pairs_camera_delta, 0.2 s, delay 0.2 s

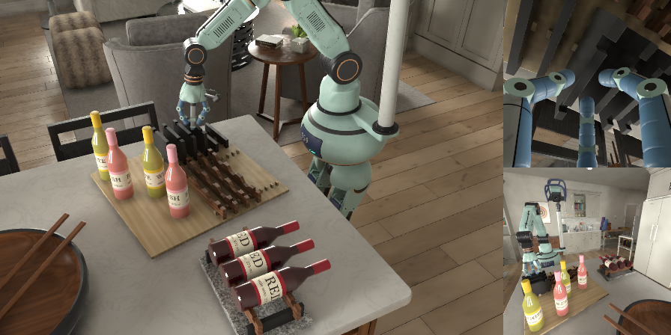R -203 -155 1608, -9 84 54, -81 25 -53, 31, tips 0 -24 147, 20 11 146, -21 12 147. Base. Camera 954, -2 -80 -60

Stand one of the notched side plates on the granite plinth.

position x=+0 y=+14 z=+10 grip=+1 thumb thumb_x=+0 thumb_y=+0 thumb_z=+0 index index_x=+1 index_y=+0 index_z=+0 middle middle_x=+0 middle_y=+0 middle_z=+0 | base forward=+0 left=+0 turn_left=+0.0
